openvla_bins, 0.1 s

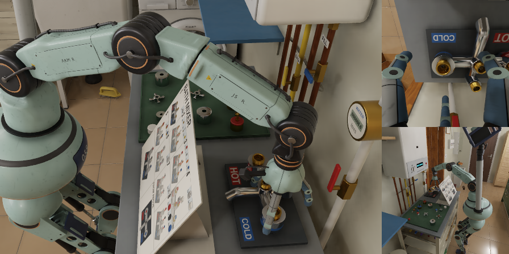R 207 186 871, 0 75 66, 43 -60 68, 141, tips 0 -79 147, 68 39 147, -68 40 148. Base. Camera 827, 0 -75 -66

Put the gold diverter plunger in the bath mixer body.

129 119 136 128 124 125 219 128 128 128 127 128 128 128 128 128 128 128 128
